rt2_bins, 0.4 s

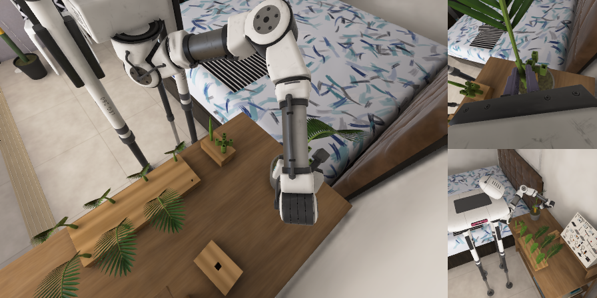R 694 186 238, -42 75 -51, 88 47 -2, 15. Base. Camera 776 -173 754, -39 35 -85, 64 77 2

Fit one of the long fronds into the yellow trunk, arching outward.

0 130 124 131 128 128 128 194 128 128 128
